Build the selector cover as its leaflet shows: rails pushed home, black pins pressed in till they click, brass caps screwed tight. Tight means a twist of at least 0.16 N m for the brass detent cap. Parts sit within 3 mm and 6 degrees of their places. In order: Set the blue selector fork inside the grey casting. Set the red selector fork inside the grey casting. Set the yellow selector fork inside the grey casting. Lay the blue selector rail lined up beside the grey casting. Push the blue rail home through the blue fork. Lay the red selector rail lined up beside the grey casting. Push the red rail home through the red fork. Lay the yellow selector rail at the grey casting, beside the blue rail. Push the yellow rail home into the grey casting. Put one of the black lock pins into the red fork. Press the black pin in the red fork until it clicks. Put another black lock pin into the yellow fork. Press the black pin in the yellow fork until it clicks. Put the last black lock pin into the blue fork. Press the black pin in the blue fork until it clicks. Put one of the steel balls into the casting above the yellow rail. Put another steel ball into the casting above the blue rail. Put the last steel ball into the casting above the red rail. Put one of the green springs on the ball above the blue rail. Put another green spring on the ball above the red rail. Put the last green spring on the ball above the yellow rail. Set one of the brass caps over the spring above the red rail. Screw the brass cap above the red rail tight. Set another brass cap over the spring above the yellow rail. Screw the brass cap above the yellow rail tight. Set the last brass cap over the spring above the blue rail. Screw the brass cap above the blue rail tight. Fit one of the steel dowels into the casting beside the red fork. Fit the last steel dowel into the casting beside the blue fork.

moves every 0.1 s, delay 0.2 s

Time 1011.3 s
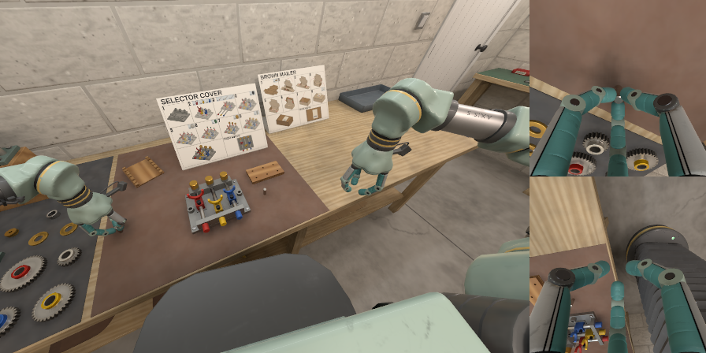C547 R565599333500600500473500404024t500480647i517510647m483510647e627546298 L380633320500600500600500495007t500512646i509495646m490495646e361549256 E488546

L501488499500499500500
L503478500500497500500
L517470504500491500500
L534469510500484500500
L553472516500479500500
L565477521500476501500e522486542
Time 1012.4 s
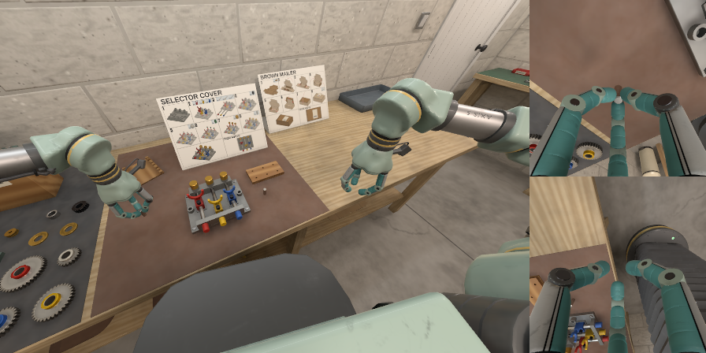C547 R565599333500600500473500404024t500480647i517510647m483510647e626546298 L406619328500600500595500530007t500512646i509495646m490495646e369542270 E488546

L553517517501483499500
L539526514500489499500
L528523511500494499500
L516515506
hold
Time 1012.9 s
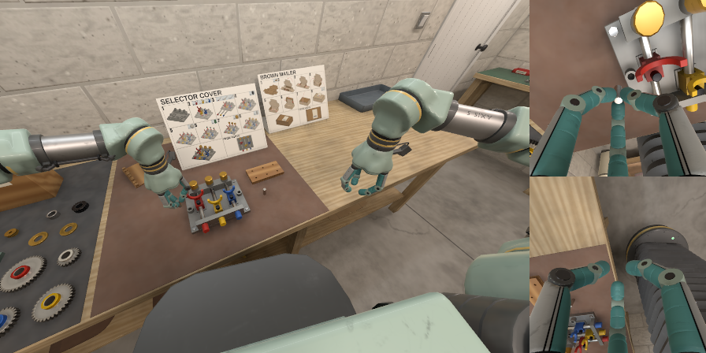C547 R565600333500600500473500404024t500480647i517510647m483510647e626546298 L430621336499600500583500555007t500512646i509495646m490495646e382544287 E488546

hold
hold
hold
hold
hold
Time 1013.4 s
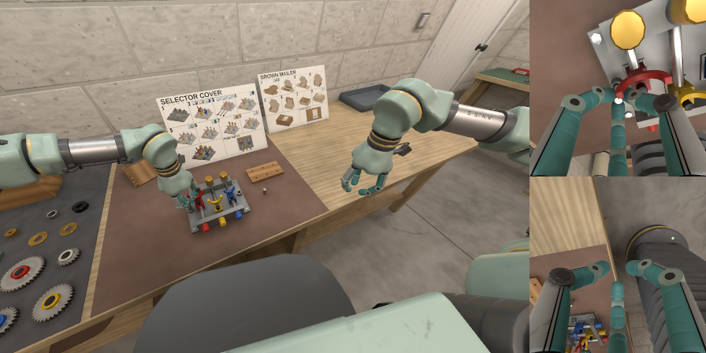C547 R565599333500600500473500404024t500480647i517510647m483510647e626546298 L435625338500600500582500557007t500512646i509495646m490495646e385547291 E488546

hold
L498499499
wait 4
L500500498
L500501497
L500502497
L499503497
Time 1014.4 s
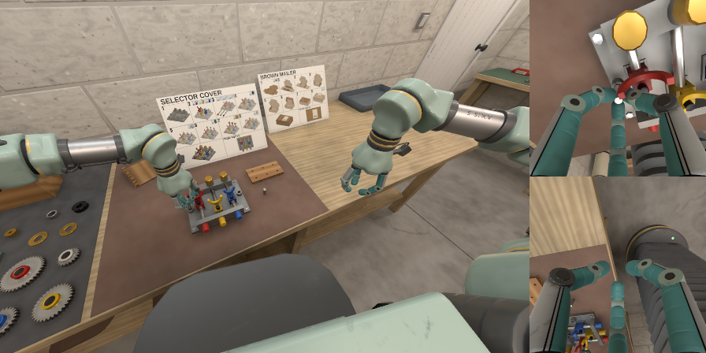C547 R565599333500600500473500404024t500480647i517510647m483510647e626546298 L434625338500600500582500557007t500512646i509495646m490495646e385547290 E488546

L499504498
L499504498
L500504499
L500504499
hold
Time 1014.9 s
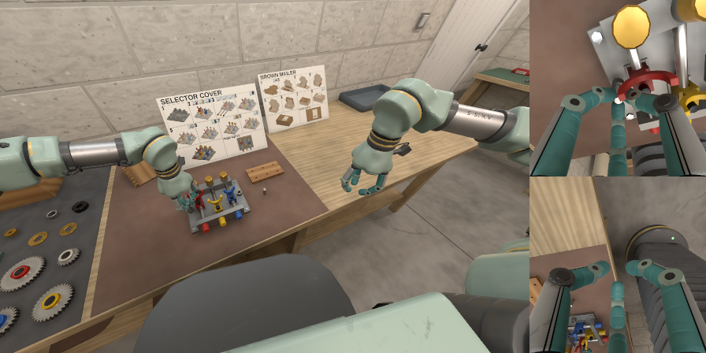C547 R565599333500600500473500404024t500480647i517510647m483510647e626546298 L434627337500600500582500557007t500512646i509495646m490495646e385548290 E488546

hold
hold
hold
Lt500494497i494504497m506504497
Lt500501500i499500500m501500500
Lt500502500i501499500m499499500
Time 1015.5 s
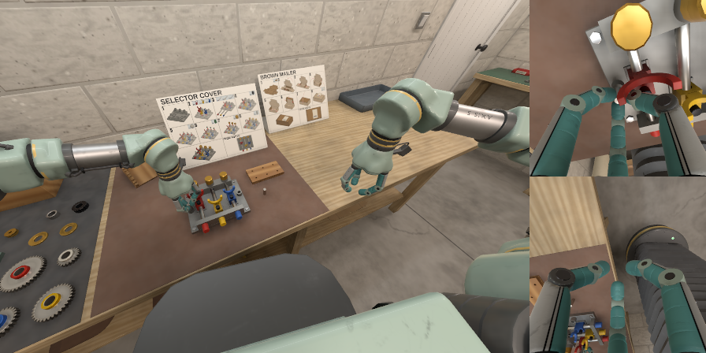C547 R565599333500600500473500404024t500480647i517510647m483510647e626546298 L434628337500600500582500557007t500512646i509495646m490495646e385549290 E488546

Lt500503500i502499500m498499500
Lt500503499i503499499m497499499
Lt500502500
Li503499500m498499500
Li502499500m499499500
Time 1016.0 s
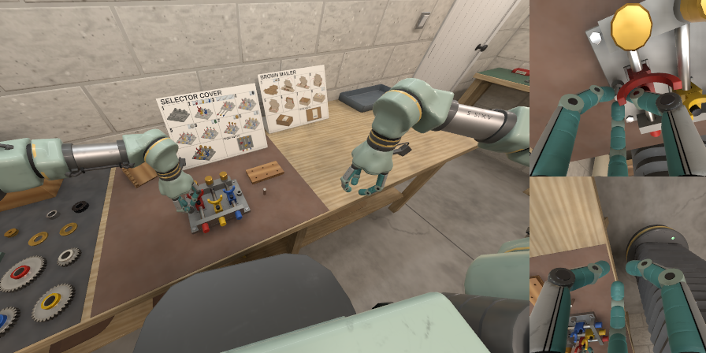C547 R565599333500600500473500404024t500480647i517510647m483510647e626546298 L434628337500600500582500557012t500516646i512493647m488493647e385549290 E488546

R494500501 L497494498
R483504505500502500500 L493485496
R468509511500504500500 L486473492500496500500
R451515518500505500500 L478462489500489500500
R438519523500506500500 L474459483500477500500
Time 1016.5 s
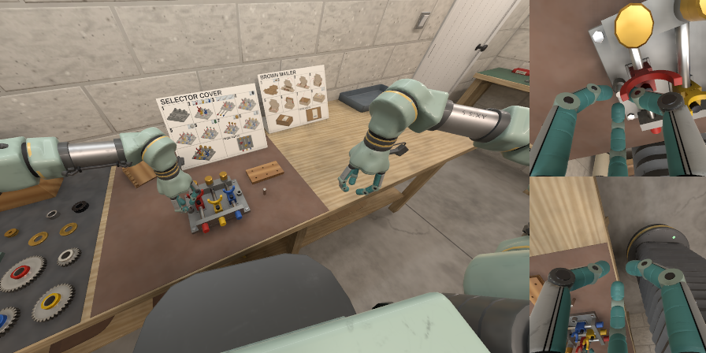C547 R563600334500600500472500404024t500480647i517510647m483510647e625546299 L433626337500600500582500557016t500517647i514492646m486493646e384548290 E488546

R429522526500507500500 L474463477500463500500m499499500
R425523527501508500500 L476471470500453500500i500499500
R424523527501508500500 L477477464500447500500
R425523527501508500500 L476480461499446500500
R425523527501508501500 L476481459500445500500
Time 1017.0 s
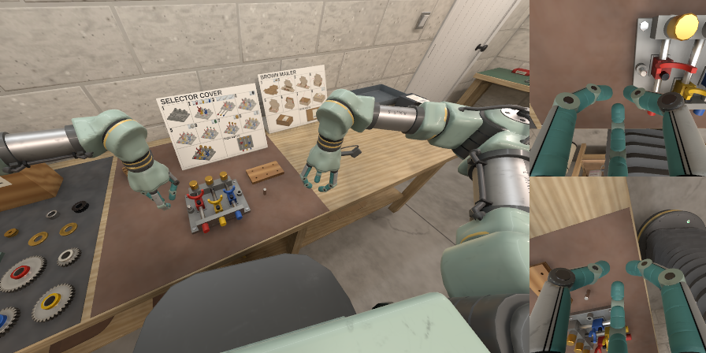C547 R538609344500600500463500407024t500480647i517510647m483510647e607549319 L424612329500600500552500585017t500517647i514492646m485492646e377541280 E488546

R427523526501508501500 L475481459499445500500
R430523526501508501500 L476482459499445500500e478499460
R441523522500507500500 L476482460499446500500
R459524515500506500500 L477482461500447500500
R478520508 L480484465500453500500
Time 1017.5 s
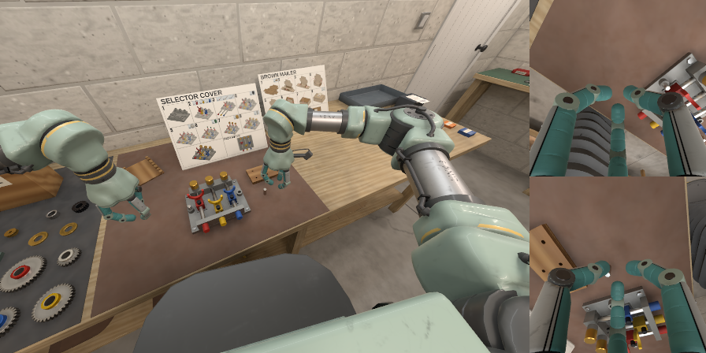C547 R511618354500600500454500411024t500480647i517510647m483510647e578555333 L415605315500600500486500599018t500517647i514491646m485492646e366540264 E488546

L485487472500462500500
R498504500501501501500 L491491480499474500500
hold
L499497496499494501500
hold
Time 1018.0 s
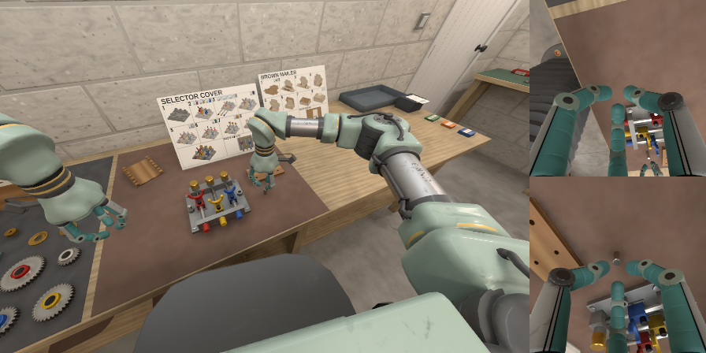C547 R500625359500600500449500414024t500480647i517510647m483510647e567560336 L407600302500600500431500573018t500517647i514491646m485492646e360541249 E488546

hold
R502499499 L501498499500500500500
hold
hold
R502499499
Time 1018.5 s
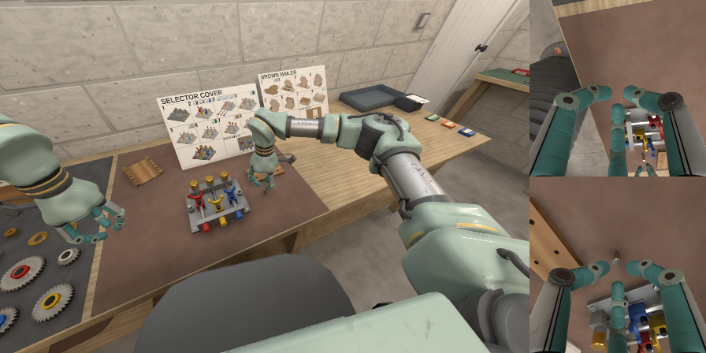C547 R500625359500600500449500414024t500480647i517510647m483510647e567560336 L407599301500600499427500569018t500517647i514491646m485492646e360541249 E488546

R503499500
hold
hold
R502499499
hold
hold
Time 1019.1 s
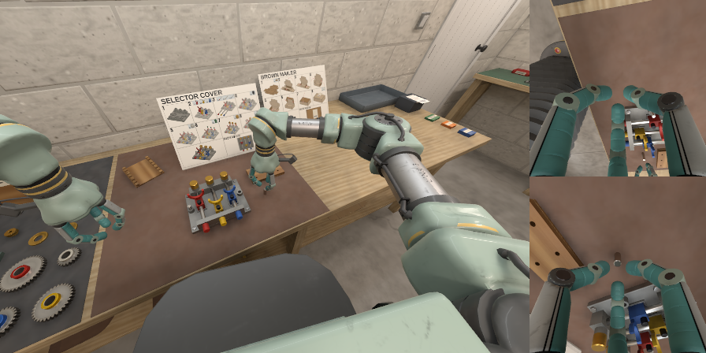C547 R500625359500600500449500414024t500480647i517510647m483510647e567560336 L407599301500600500428500569018t500517647i514491646m485492646e360541248 E488546

R501509499
R501518499
R501524499
R501521499
R501514499
hold
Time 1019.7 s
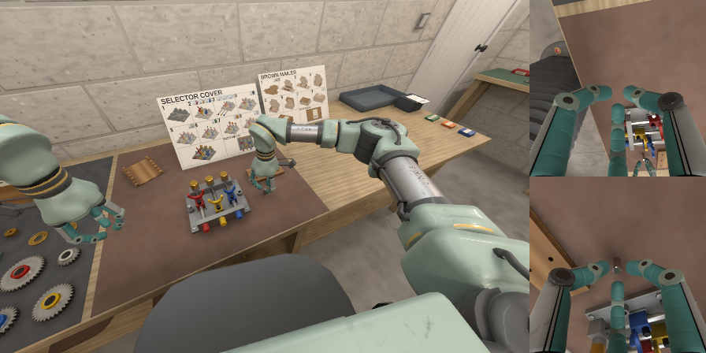C547 R501630359500600500449500414024t500480647i517510647m483510647e567563336 L407599301500600500428500569018t500517647i514491646m485492646e360541248 E488546

hold
Rt500505500i496497500m505498500
Rt500506500i495497500m505497500
Rt500506500i495497500m505497500
Rt500506499i494497499m505497499
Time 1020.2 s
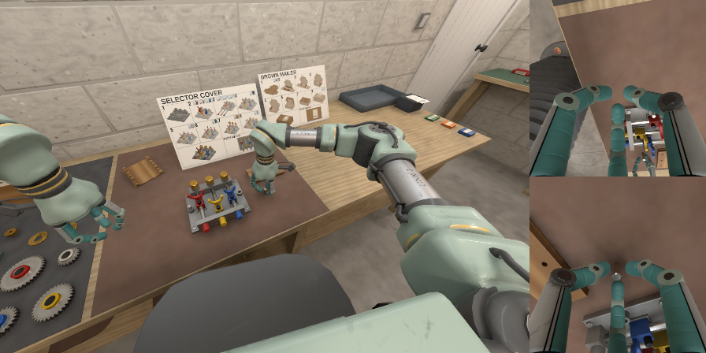C547 R501633359500600500449500414019t500482647i516509647m485509647e567566335 L407599301500600500428500569018t500517647i514491646m485492646e360541248 E488546

Rt500506500i495497500m505497500
Rt500505500i495497500m505497500
Rt500503498i495497497m505497497
Rt500507495i490494493m511494493
Rt500510493i486492489m515492489
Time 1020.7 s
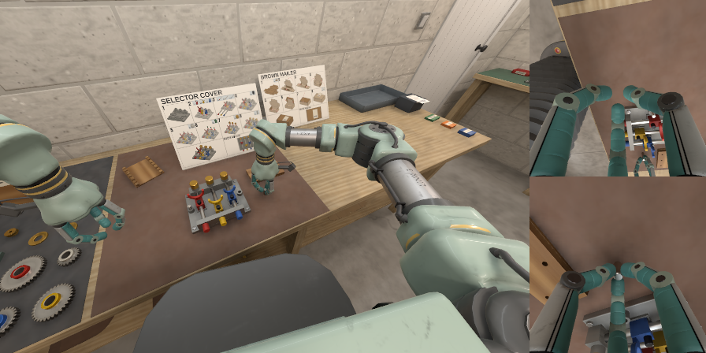C547 R501633359500600500449500414009t500489648i511507648m489506648e567566335 L407599301500600500428500569018t500517647i514491646m485492646e360541248 E488546

Ri486492491m514492491
Rm513493492
hold
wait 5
R500489499
R498478499500502500500
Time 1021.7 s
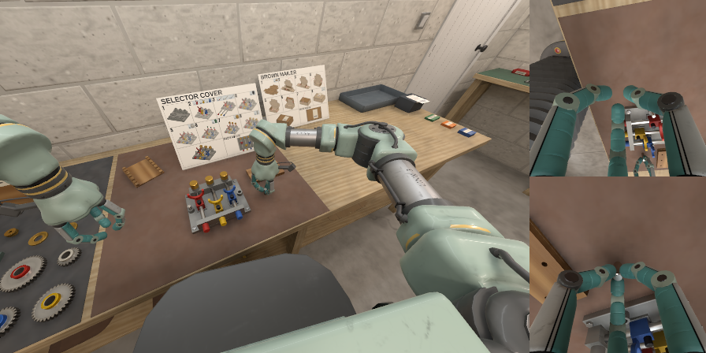C547 R501633359500600500449500414006t500489646i510506646m490505646e567566335 L407599301500600500428500569018t500517647i514491646m485492646e360541248 E488546

R489466500500506500500
R477460500500511500500
R461459500500515500500
R450463499500517500500 L501499499
R450485496500515500500
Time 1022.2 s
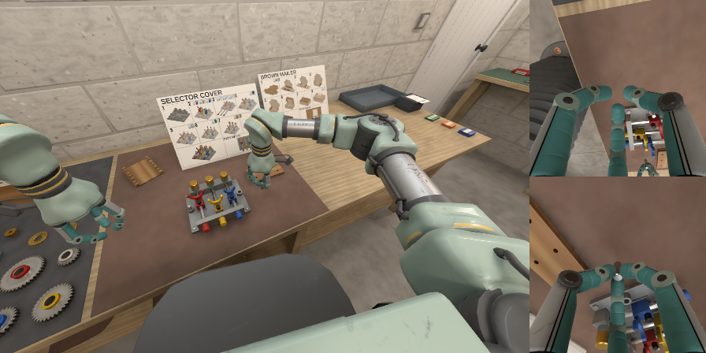C547 R496623359500600500443500418006t500489646i510506646m490505646e564561336 L407599301500600500428500569018t500517647i514491646m485492646e360541248 E488546

R458509492500512500500
R469523489
R478523490
R487513493
hold
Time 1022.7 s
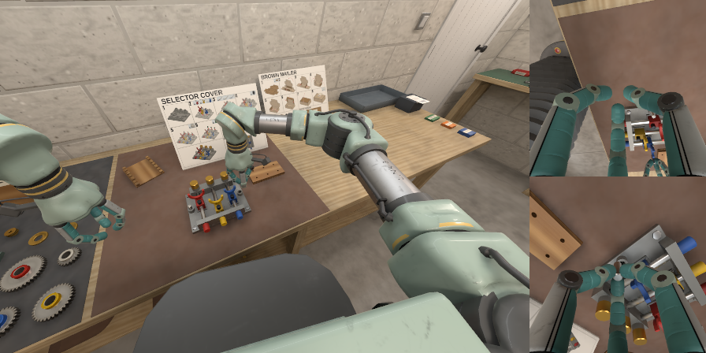C547 R479622357500600500429500429006t500489646i510506646m490505646e548559337 L407599301500600500428500569018t500517647i514491646m485492646e360541249 E488546

R499501498
hold
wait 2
R501500500
R501501500
R501502500
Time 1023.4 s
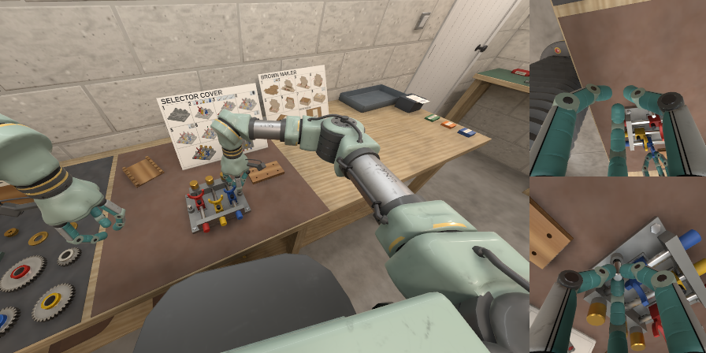C547 R476625356500600500429500429006t500489646i510506646m490505646e544562337 L407599301500600500428500569018t500517647i514491646m485492646e360541249 E488546

R501502500
R501503499
R501504499
R501505499
R502506499
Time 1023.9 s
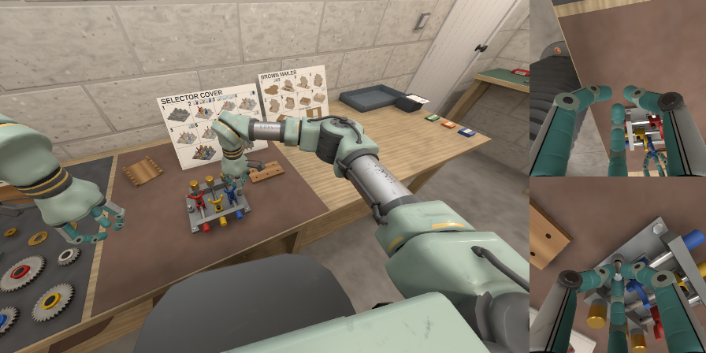C547 R476626356500600500429500429006t500489646i510506646m490505646e544563336 L407599301500600500428500569018t500517647i514491646m485492646e360541249 E488546

R502506499
R502506499
R501505499
R501503499
R501502499i487493493m513493492
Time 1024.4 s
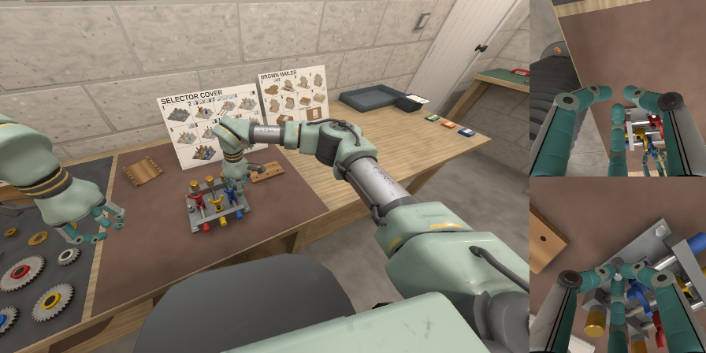C547 R476629356500600500429500429006t500489646i510506646m490505646e544565336 L407599301500600500428500569018t500517647i514491646m485492646e360541249 E488546

R501500499
hold
hold
Rt500507497i490495495m510494494
Rt500502499i496498498m503498498
Rt500499500i501500500m499500500
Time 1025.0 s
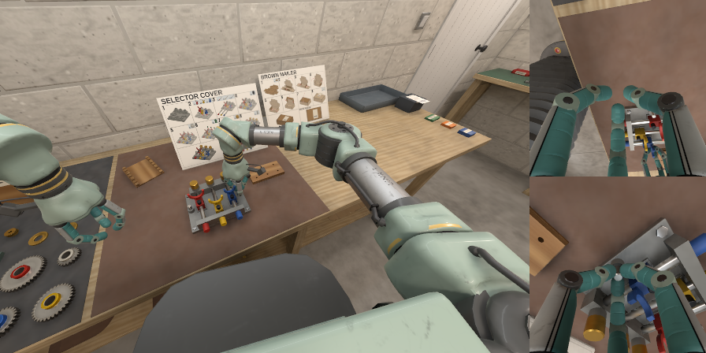C547 R476630356500600500429500429007t500489646i510506646m490505646e544566336 L407599301500600500428500569018t500517647i514491646m485492646e360541249 E488546

Rt500498500i502501500m498501500
Rt500497500i503502500m498502500
hold
Rm498502500
Rt500499500i501501500m498501500
R501497499t500499500
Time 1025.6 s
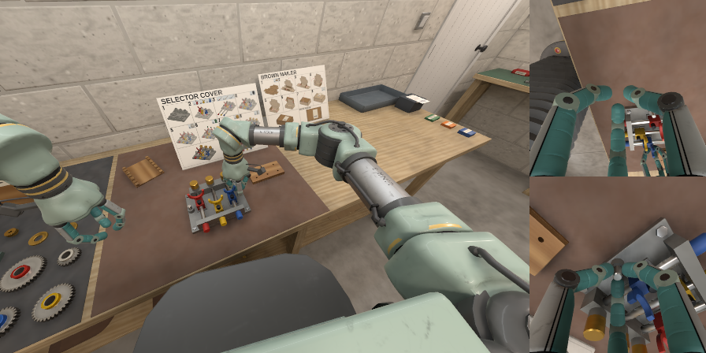C547 R476630356500600500429500429013t500485646i513507647m488507647e544565336 L407599301500600500428500569018t500517647i514491646m485492646e360541249 E488546

R502488500t500499500
R505477501t500499500
R516464506
R530456509500498500500
R544457503500494500500
R554462492500490500500
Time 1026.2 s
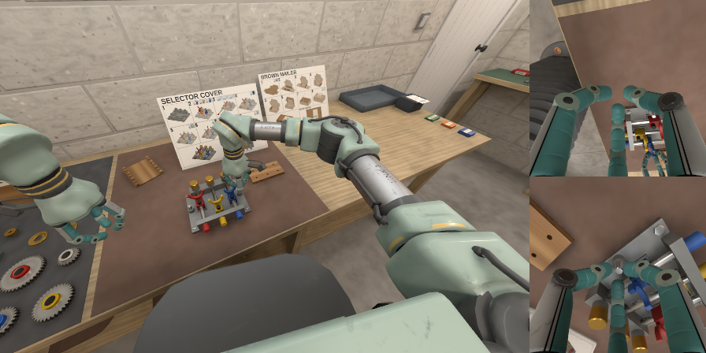C547 R477625357500600500429500429017t500484646i514508647m486508647e545562337 L407599301500600500428500569018t500517647i514491646m485492646e360541249 E488546

R562471480500487500500
R568478474500486500500
R571482472500486500500
R573484471499486500500
R573484472499486500500
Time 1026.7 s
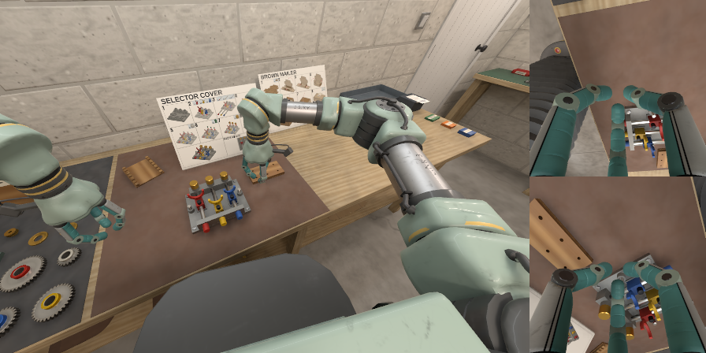C547 R498611354500600501439501421017t500483646i514508647m486508647e566552336 L407599301500600500428500569018t500517647i514491646m485492646e360541248 E488546

R573485472499486499500
R572485472500486499500
R572485472500486499500
R569485472500486500500
R564486474499487500500
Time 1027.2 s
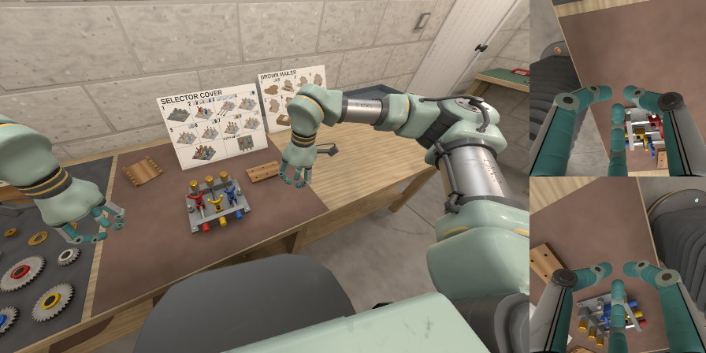C547 R527605343500600501456500410017t500483646i514508647m486508647e595547326 L407599301500600500428500569018t500517647i514491646m485492646e360541248 E488546

R551488479499490500500
R538491484499493500500
R522495490
R510497495500498499500
hold
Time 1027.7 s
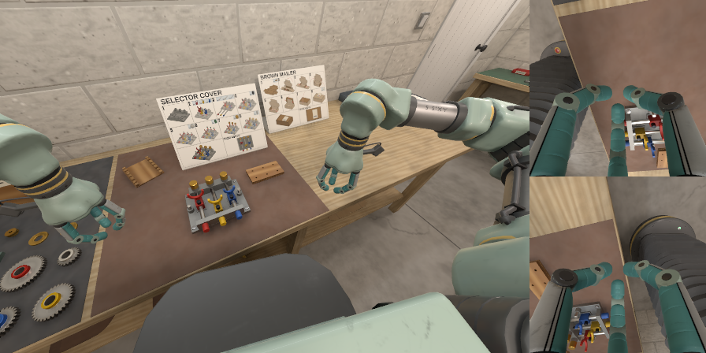C547 R550600334499600500471500404017t500483646i514508647m486508647e616545310 L407599301500600500428500569018t500517647i514491646m485492646e359541249 E488546

hold
hold
hold
hold
hold
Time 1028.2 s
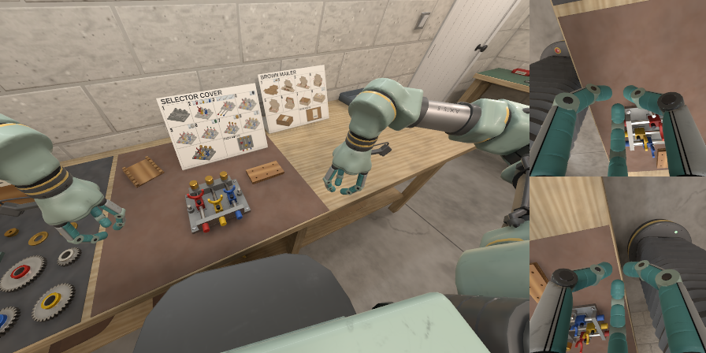C547 R553599333500600500473500404017t500483646i514508647m486508647e619545308 L407599301500600500428500569018t500517647i514491646m485492646e360541249 E488546

hold
hold
hold
R500499499
hold
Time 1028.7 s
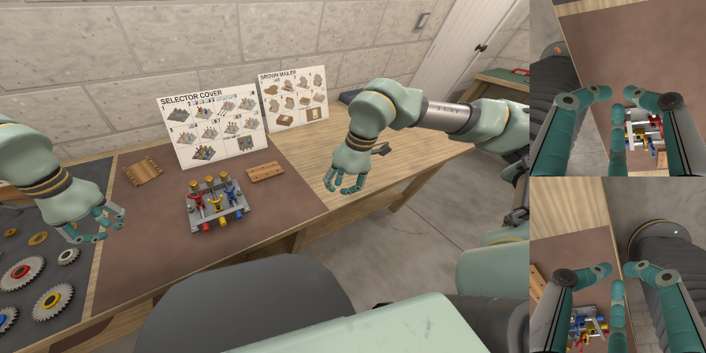C547 R553599333500600500473500404017t500483646i514508647m486508647e619545308 L407599301500600500428500569018t500517647i514491646m485492646e360541249 E488546

hold
hold
hold
hold
hold
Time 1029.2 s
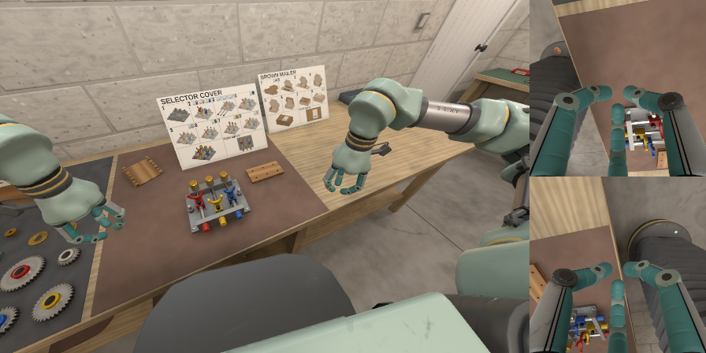C547 R553599333500600500472500404017t500483646i514508647m486508647e619545308 L407599301500600500428500569018t500517647i514491646m485492646e360541249 E488546

done
